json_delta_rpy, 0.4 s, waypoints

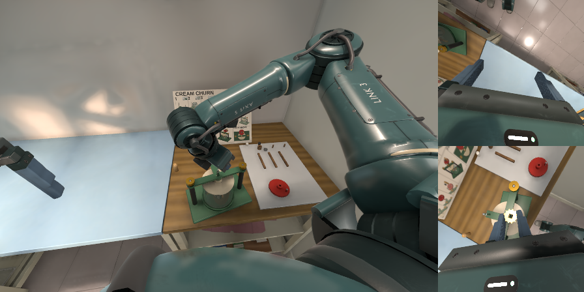R 377 -172 1077, 19 -47 -86, -93 -38 0, 24. L 338 214 1201, 0 0 -100, 0 100 0, 110. Base. Camera 106 -35 1410, 69 -31 -66, -42 -91 0

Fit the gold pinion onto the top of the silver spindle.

{"right": {"position": {"x": 14.3, "y": 36.8, "z": -19.4}, "rotation": {"roll": 0.2, "pitch": -0.1, "yaw": 4.3}, "grip": 0.01}, "base": {"forward": -0.1, "left": -0.1, "turn_left": 0.0}}
